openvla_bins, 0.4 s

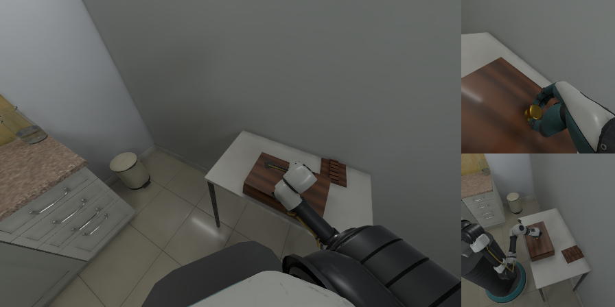R 257 105 677, 6 59 81, 47 -73 49, 25, tips 15 26 124, 23 66 125, 6 65 125, -9 40 59, -19 35 58. Base. Camera 699, 0 -68 -74

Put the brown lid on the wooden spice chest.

128 130 130 121 123 130 26 128 128 128 128 128 128 128 128 128 128 128 128 128 128 128 128 128 128
